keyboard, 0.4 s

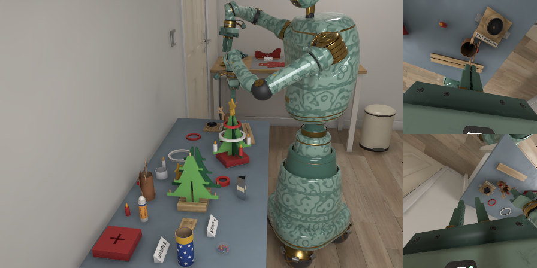R 122 361 1942, -14 99 -9, 58 1 -82, 24. L 136 564 1686, 1 100 1, -4 -1 100, 2. Base. Camera 1484, -2 40 92, 100 4 0

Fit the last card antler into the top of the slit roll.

L> a2 s1 e2 x2
